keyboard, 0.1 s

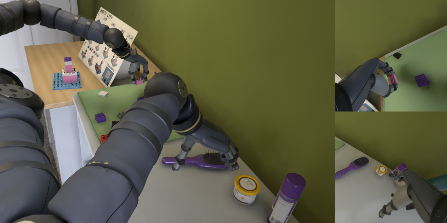R 114 441 465, 0 100 0, 96 0 28, 96, tips 15 -12 123, 21 106 124, 4 106 125, -13 107 122, -28 104 102. L -74 572 1073, 1 100 0, -75 1 -66, 25, tips 16 -27 124, 22 -66 125, 5 -67 125, -10 -42 57, -22 -42 51. Base. Camera 1492, 5 56 83, 100 -9 0

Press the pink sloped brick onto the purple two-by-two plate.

L> a9 r2 w5 q4 x15
